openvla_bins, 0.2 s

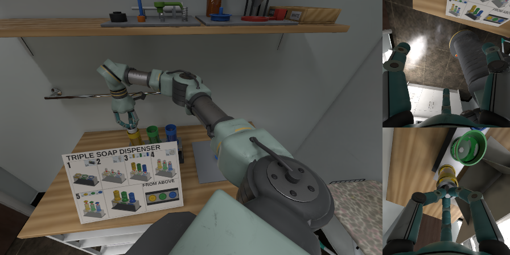R -281 -15 674, -1 75 66, 12 66 -74, 6, tips 0 -9 146, 12 7 146, -9 6 146. L -400 111 189, 0 75 66, 65 -50 57, 142, tips 0 82 147, 71 -41 147, -71 -41 147. Base. Head -50 41. Camera 693, 0 -75 -66

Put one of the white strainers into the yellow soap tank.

127 135 135 128 128 128 0 128 128 128 128 128 128 128 128 128 128 128 128 128 128 128 255 128 128 128 128 128 128 128 128 128 128 128 128 128 128
